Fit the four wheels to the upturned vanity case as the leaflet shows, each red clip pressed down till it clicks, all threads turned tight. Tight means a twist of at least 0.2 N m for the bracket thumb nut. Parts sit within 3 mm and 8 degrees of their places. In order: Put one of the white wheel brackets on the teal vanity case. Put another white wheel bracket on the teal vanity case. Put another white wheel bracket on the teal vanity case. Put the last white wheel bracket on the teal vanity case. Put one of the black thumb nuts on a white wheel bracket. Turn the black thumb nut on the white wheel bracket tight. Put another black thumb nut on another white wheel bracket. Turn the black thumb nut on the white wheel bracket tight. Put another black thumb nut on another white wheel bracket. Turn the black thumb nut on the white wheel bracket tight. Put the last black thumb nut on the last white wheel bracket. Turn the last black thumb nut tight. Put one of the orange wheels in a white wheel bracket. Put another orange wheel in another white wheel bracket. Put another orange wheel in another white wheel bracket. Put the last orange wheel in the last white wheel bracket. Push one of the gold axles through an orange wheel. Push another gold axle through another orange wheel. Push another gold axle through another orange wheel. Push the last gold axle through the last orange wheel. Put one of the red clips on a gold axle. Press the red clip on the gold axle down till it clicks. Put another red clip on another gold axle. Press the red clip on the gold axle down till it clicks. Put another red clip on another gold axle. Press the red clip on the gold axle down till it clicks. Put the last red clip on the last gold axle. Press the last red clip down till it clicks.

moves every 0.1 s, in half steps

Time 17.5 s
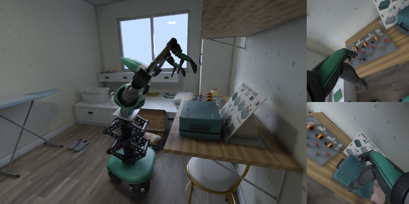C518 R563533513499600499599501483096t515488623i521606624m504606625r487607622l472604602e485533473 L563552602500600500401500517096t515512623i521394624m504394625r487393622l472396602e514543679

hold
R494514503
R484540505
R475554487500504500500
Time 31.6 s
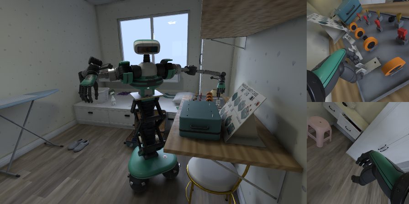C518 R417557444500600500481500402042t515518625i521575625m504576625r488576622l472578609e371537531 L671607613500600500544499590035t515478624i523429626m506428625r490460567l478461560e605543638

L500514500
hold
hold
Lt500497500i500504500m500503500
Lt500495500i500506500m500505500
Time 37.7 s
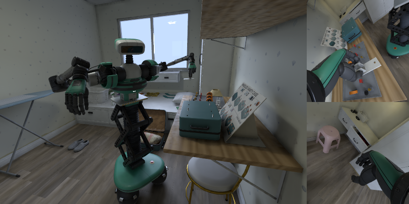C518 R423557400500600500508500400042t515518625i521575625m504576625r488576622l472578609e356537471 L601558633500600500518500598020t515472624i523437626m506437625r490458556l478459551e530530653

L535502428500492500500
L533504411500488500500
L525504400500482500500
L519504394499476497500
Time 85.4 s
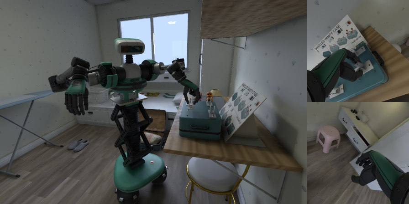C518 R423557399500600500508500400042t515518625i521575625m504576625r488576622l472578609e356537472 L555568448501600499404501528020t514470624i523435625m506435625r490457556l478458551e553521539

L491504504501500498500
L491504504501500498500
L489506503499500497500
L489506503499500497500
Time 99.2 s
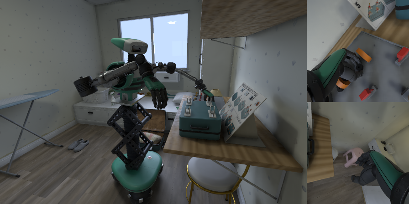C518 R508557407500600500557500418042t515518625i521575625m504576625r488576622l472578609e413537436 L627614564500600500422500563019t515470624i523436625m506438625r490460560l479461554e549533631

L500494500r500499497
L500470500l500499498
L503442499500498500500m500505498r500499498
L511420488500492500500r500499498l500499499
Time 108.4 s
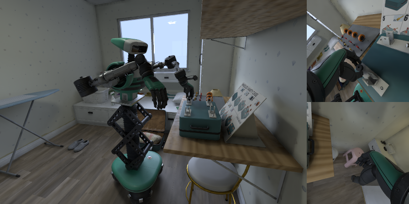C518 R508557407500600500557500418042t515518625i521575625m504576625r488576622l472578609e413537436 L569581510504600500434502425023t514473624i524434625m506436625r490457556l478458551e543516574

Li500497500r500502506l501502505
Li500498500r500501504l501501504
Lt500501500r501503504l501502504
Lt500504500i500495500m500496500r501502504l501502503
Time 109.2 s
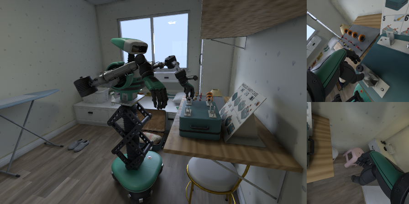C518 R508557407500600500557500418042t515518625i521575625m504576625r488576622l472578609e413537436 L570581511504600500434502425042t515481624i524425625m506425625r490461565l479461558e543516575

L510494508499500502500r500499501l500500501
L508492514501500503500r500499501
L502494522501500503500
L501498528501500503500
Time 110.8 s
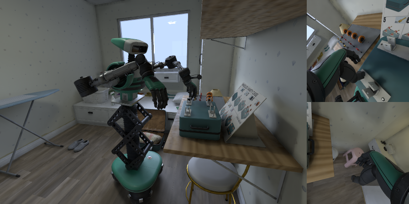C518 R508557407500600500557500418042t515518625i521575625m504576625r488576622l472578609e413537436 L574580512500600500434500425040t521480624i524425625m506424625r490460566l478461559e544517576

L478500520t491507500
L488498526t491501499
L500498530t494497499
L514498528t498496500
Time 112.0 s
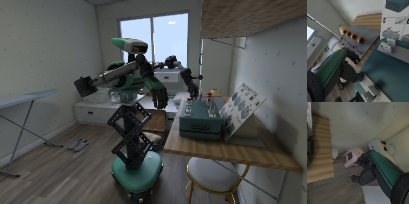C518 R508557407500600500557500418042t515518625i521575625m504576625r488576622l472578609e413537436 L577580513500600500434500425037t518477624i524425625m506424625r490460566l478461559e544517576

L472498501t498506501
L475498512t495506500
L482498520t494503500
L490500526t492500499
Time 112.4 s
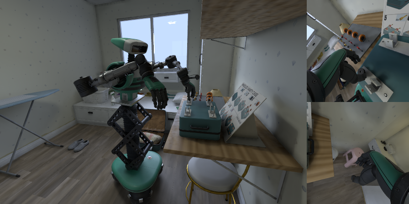C518 R508557407500600500557500418042t515518625i521575625m504576625r488576622l472578609e413537436 L571580513500600500434500425047t521486625i524425625m506424625r490460566l478461559e544516578

L500500530t492497499
L513498530t493493499
L527498526t496490499
L534500512t500489500
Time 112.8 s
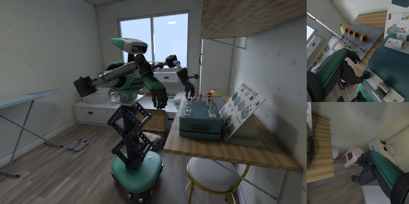C518 R507557407500600500557500418042t515518625i521575625m504576625r488576622l472578609e413537436 L573580519500600500434500425048t508488624i524425625m506424625r490460566l478461559e546515583

L536502492t504490500
L526502478t507493500
L509502466t508498501
L492500468t505501501
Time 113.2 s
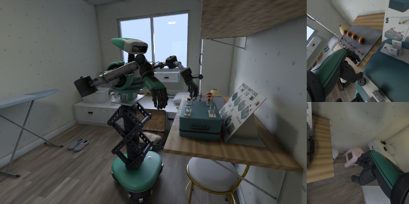C518 R508557407500600500557500418042t515518625i521575625m504576625r488576622l472578609e413537436 L578580515500600500434500425035t514475623i524425625m506424625r490460566l478461559e545517579

L478500477t503504501e488496475
L474500490t501506500
L472498501t499508500
L474500511t496509501
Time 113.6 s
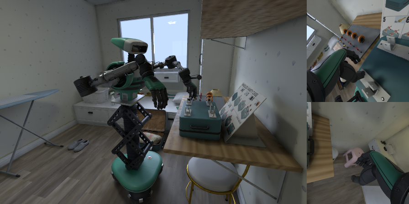C518 R508557407500600500557500418042t515518625i521575625m504576625r488576622l472578609e413536436 L574580512500600500434500425038t522478624i524425625m506424625r490460566l478461559e544516576

L479500518t493507501
L487498527t491503500
L499498531t491499499
L512498532t493495499
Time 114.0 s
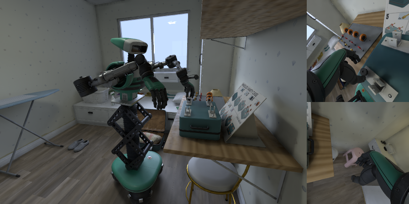C518 R507557407500600500557500418042t515518625i521575625m504576625r488576622l472578609e413536436 L571580516500600500434500425050t515490625i524425625m506424625r490460566l478461559e545515580

L527500526t496492499
L536500513t499490500
L535500494t504489500
L526500478t508491500
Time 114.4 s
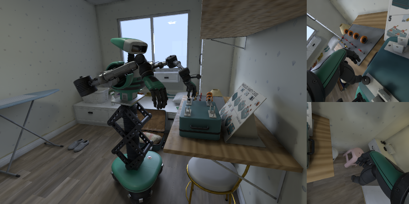C518 R507556407500600500557500418042t515518625i521575625m504576625r488576622l472578609e413536436 L576580519500600500434500425044t505484624i524425625m506424625r490460566l478461559e546516582

L509502466t510496500
L498502470t509501501
L495500484t505504501
Lt501506501
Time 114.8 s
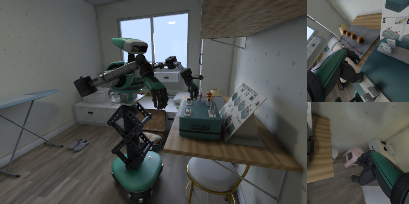C518 R508557407500600500557500418042t515518625i521575625m504576625r488576622l472578609e413536436 L577581513500600500434500425037t517477624i524425625m506424625r490460566l478461559e544518577

Lt499504500
Lt498503500
Lt497503500
L497500501
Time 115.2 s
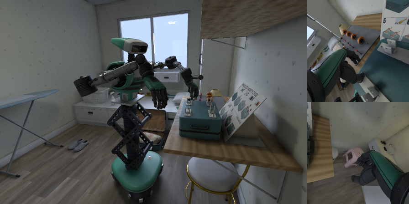C518 R508557407500600500557500418042t515518625i521575625m504576625r488576622l472578609e413536436 L578581513500600500434500425041t517481624i524425625m506424625r490460566l478461559e544518577

L489500496
L477498492t497502500
L471498495t496504501
L472498505t495504501e501490503
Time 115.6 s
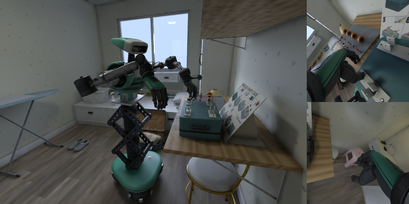C518 R508557407500600500557500418042t515518625i521575625m504576625r488576622l472578609e413536436 L575581512500600500434500425041t519481624i524425625m506424625r490460566l478461559e544517576

L476500514t493503500e504490514
L483500523t492500499e507490520
L495498529t493497499
L506498531t495495499
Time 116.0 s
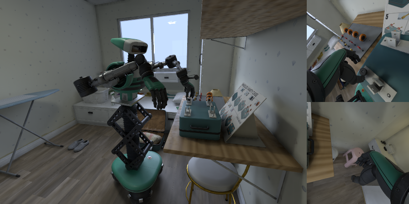C518 R507557407500600500557500418042t515518625i521575625m504576625r488576622l472578609e413537436 L571581515500600500434500425048t513488625i524425625m506424625r490460566l478461559e545515580

L520498527t498493500
L531500519t501492500
L536502501t504493500
L532502483t506495500
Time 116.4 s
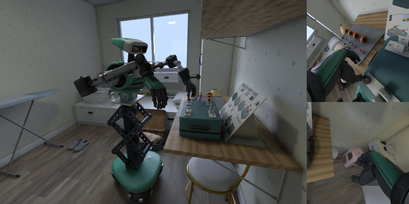C518 R508556407500600500557500418042t515518625i521575625m504576625r488576622l472578609e413537436 L576581519500600500434500425041t507481624i524425625m506424625r490460566l478461559e546516583

L515500469t508497500
L499500465t509500501
L484502471t507503501
L473500478t505507501
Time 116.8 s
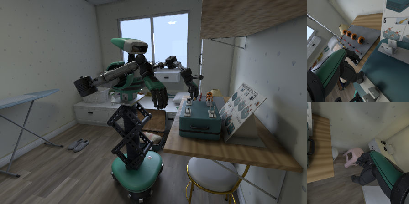C518 R508557407500600500557500418042t515518625i521575625m504576625r488576622l472578609e413537436 L578581514500600500434500425035t515475624i524425625m506424625r490460566l478461559e544517577

L466500488t500507500
L461500492t497507500
L475498496t497505500
L492498498t497501500
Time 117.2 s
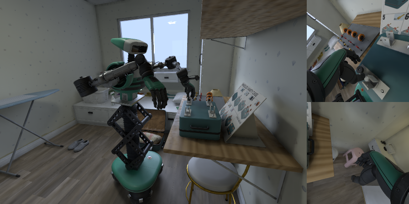C518 R508557407500600500557500418042t515518625i521575625m504576625r488576622l472578609e413537436 L571581511500600500434500425043t518482624i524425625m506424625r490460566l478461559e543517575

Lt498499500
hold
hold
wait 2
L502500505
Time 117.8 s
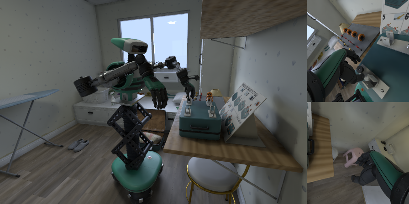C518 R508557407500600500557500418042t515518625i521575625m504576625r488576622l472578609e413537436 L570581510500600500434500425042t515482624i524425625m506424625r490460566l478461559e543517575

L503500511
L501500519e506490515
L499498527
L502498530
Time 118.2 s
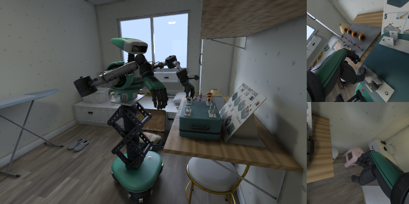C518 R508557407500600500557500418042t515518625i521575625m504576625r488576622l472578609e413536436 L570581514500600500434500425046t515485624i524425625m506424625r490460566l478461559e545516578

L509500530t499496500
L522500526t499493500
L533500518t501491500
L538500500t504489500
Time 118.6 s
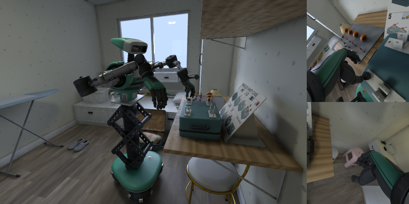C518 R507557407500600500557500418042t515518625i521575625m504576625r488576622l472578609e413536436 L573581518500600500434500425048t509488624i524425625m506424625r490460566l478461559e546516583

L535500482t508490500
L515502467t509496500
L497502464t505501500
L483500473t501505500
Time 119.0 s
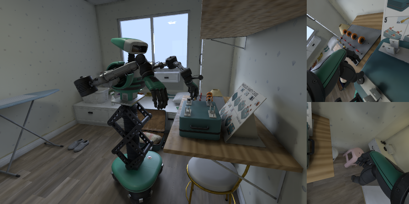C518 R508557407500600500557500418042t515518625i521575625m504576625r488576622l472578609e413536436 L578581515500600500434500425035t517475624i524425625m506424625r490460566l478461559e545518577

L476498485t498501500i500502500m500503500
L475498491i500504500m500505500
L479498493i500504500m500505500
L478498495t496499500i500501500m500501499e496494491
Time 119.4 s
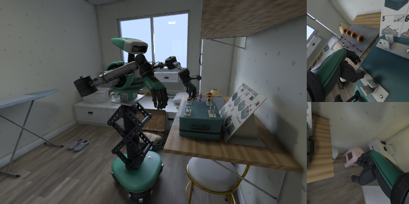C518 R508557407500600500557500418042t515518625i521575625m504576625r488576622l472578609e413536436 L573581511500600500434500425032t519476624i524429625m506429625r490460566l478461559e543518575

L478498495t497489498i499504499m500505498r500500498l501499498
L481498497t498479494i499509498m500509497r500500497
L488498498t501470489i498514496m500514495r500500497l501499497
Li499511497r500500497e503510499
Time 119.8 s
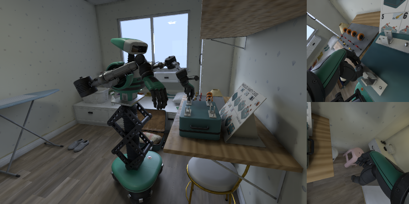C518 R507557407500600500557500418042t515518625i521575625m504576625r488576622l472578609e413537436 L569581509500600500434500425016t519466622i523437623m506434623r490460563l479460557e543517574

Lt500475490i499510498m500513496r500500497l500500498
Lm499514495r500500497l500500498
Lt499474489i499511497m499515495r500500497l500500498
Ll500499498
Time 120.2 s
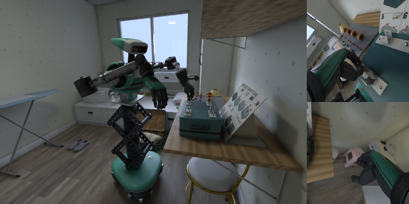C518 R508557407500600500557500418042t515518625i521575625m504576625r488576622l472578609e413537436 L569581509500600500434500425015t519466623i523438624m505435624r490460560l479460554e543518574

Lt499473488r500499497l500499498
hold
hold
L498498504500528500500r500499499l500499499
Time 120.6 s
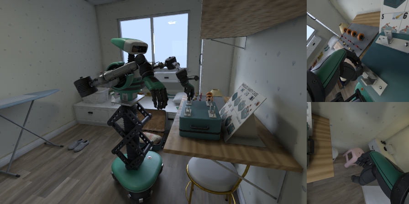C518 R508557407500600500557500418042t515518625i521575625m504576625r488576622l472578609e413537436 L569581509500600500434500425014t519466623i524438624m505436624r490459557l478459552e543518574

L498498504500558500500
L500498504498570499500e518474555
L501496503498572499500t498474488r499499499l500500499
L501496503498572499500
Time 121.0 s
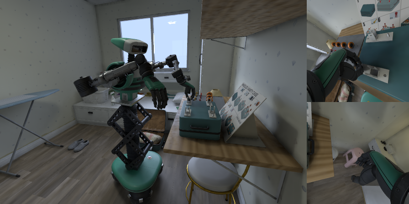C518 R508556407500600500557500418042t515518625i521575625m504576625r488576622l472578609e413537436 L569581509500600500407500464014t520466623i524438624m505436624r490458557l478458551e546514584

L503496504498570499500
L504496502498570499500e512486566
L504496502498572499500
L504496502498572499500
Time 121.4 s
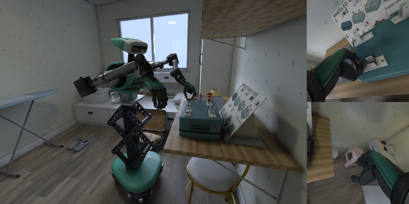C518 R507557407500600500557500418042t515518625i521575625m504576625r488576622l472578609e413537436 L568581509500600500401500515014t520466623i524439624m505436624r489457556l478458551e549512597

L505496503498572499500
L506494501498572499500t497473488e505506562
L506494501498572499500
L506494501498572499500
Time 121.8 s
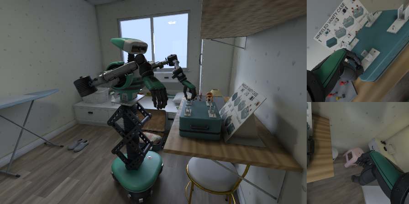C518 R507556407500600500557500418042t515518625i521575625m504576625r488576622l472578609e413536436 L568581510500600501423499564014t520466623i524439624m505437624r489457556l478458551e550514610

L507496499498572499500
L507496499498570499500e502518530
L509494500496570498500
L509494500496572498500t495473488
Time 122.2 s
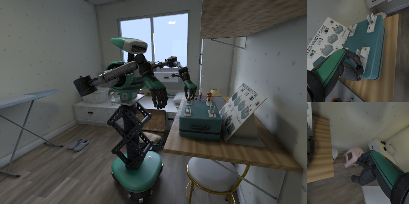C518 R508556407500600500557500418042t515518625i521575625m504576625r488576622l472578609e413536436 L568581510500600501459499591014t520466623i524439624m505437624r489457556l478458551e551519616

L508496498497572501500
L508494498497572501500
L508494498496568500500
L508494498496542498500
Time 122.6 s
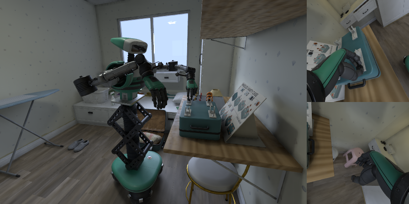C518 R508556407500600500557500418042t515518625i521575625m504576625r488576622l472578609e413536436 L568581510499600500516500599013t522466623i524438624m504438624r489457556l478458551e552529614

L505496496498516499500
L499500497502492501500t490475488i497513495
hold
hold
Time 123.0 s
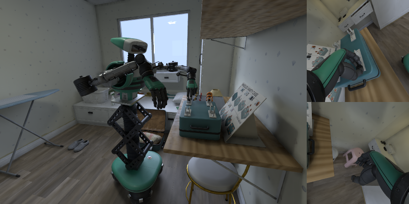C518 R508556407500600500557500418042t515518625i521575625m504576625r488576622l472578609e413536436 L568581510499600499517501599013t521465623i523437624m504437625r489457556l478458551e552529615

L502500496501502498500
hold
L501500498500500500500
Lt491475488i499512496m502513493
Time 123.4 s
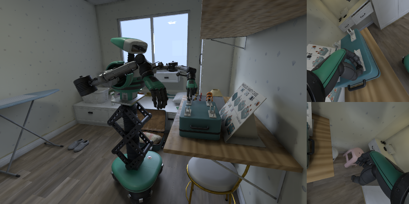C518 R508556407500600500557500418042t515518625i521575625m504576625r488576622l472578609e413536436 L568581510498600498516502599013t520465623i523437624m504436625r489457556l478458551e552530615

hold
hold
Lt495483494i499507498m500510496
L500500496503502499500t499496499i499502500m499503499
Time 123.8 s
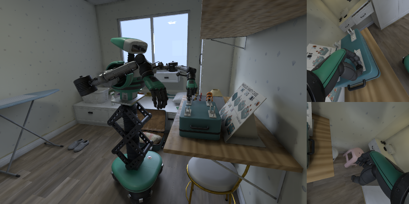C518 R508556407500600500557500418042t515518625i521575625m504576625r488576622l472578609e413536436 L568581511498600498516502599015t518466623i524437624m506435625r489457556l478458551e552530616

Lt501501500i499499500m499500500
Lt501501500i500498500m500499500
Lt500501499i500498499m500498499
Lt500501500i500497500m500497500
Lt499507500i500494500m500493499r500501502l500501501
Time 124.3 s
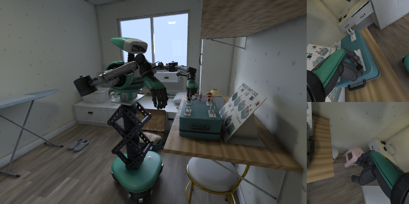C518 R508556407500600500557500418042t515518625i521575625m504576625r488576622l472578609e413536436 L568581510498600498517502599019t519469623i523435624m506434625r489457556l478458551e552530616

Lt497508501i500494501m500492500r501503503l501503503
Li500497501m501491500r500502506l501502505
Lt497503501m501491500r500501504
L499496493m501491500r500500503
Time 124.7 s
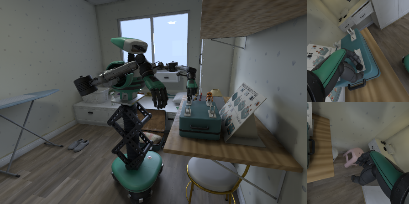C518 R508556408500600500557500418042t515518625i521575625m504576625r488576622l472578609e413536436 L568581511498600498517502599031t516476624i523429625m506432625r490460561l478461555e552530616

L498486492504502497500t499501500m501490500r500500502l500499503
L499478490504500497500t500504500i500497500m500487501r500500502
L498484492503490499500t500505500i500495500m500485501r500500502l500500502
L498494495502480501500m500485501r500500502
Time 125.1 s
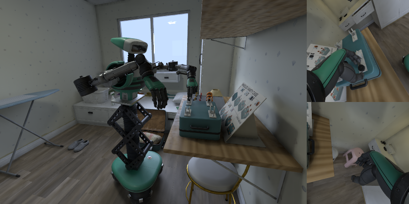C518 R508556407500600500557500418042t515518625i521575625m504576625r488576622l472578609e413536436 L569578510499600500514500599038t515480624i523427625m506428624r490460564l478460558e552528615

L500498496501470498500m500485501r500500502l501500501
L499500493501466498500m500487501l501500501
L498500495500464500500m501493501e496470507
L500498500500462500500m500507501l500501501
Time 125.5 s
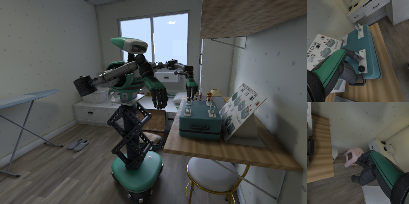C518 R508557407500600500557500418042t515518625i521575625m504576625r488576622l472578609e413536436 L569578509499600500493500600048t515482624i523425625m506413625r490460566l479460559e552523617

L501498503500460500500m500511500
L502498501500460500500m500510500
L501500498500462500500
L501500498501462498500m500502500
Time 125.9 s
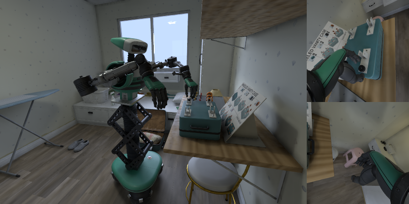C518 R508557407500600500557500418042t515518625i521575625m504576625r488576622l472578609e413536436 L569578510499600499461500592043t515482624i523425625m506424626r490460566l478461560e551518617

L501498498500462500500
L500500500502462501500e497480485
L500500500500462500500
L500500500500462500500
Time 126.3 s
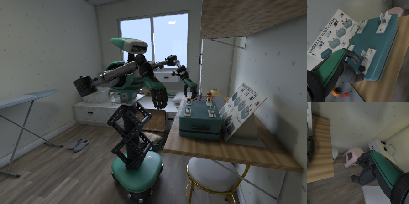C518 R508557407500600500557500418042t515518625i521575625m504576625r488576622l472578609e413536436 L569578510500600500437500578042t515482624i523425625m506424626r490460566l478461560e550515614

L500498500500462500500
L500498500500462500500
L500500500500462500500
L500500500502462501500e497486469
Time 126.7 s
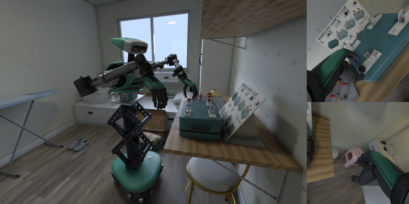C518 R508557407500600500557500418042t515518625i521575625m504576625r488576622l472578609e413536436 L569578510500600499418501557042t515482624i523425625m506425626r490460566l478461560e550513610

L500500500502462501500
L500498500500462500500
L499502502500462500500
L500500500503462499500
